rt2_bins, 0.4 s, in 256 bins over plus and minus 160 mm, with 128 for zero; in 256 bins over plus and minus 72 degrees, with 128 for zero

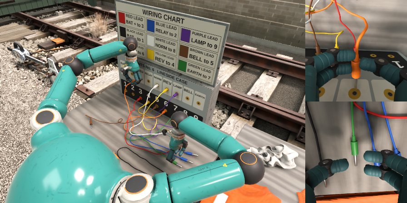R 409 -162 899, 1 -1 -100, 100 -2 1, 21, tips 0 -19 130, 12 18 131, -12 19 130. L 583 256 1048, -1 0 -100, 2 100 0, 5, tips 0 12 128, 12 -8 130, -12 -11 131. Base. Camera -148 -447 1705, 63 48 -62, 61 -79 1

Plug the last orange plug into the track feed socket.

0 128 128 128 128 128 128 214 128 128 128 128 128 128 128 128 128 145 128 126 128 126 125 255 128 128 128 128 128 128 128 128 128 128 128 128
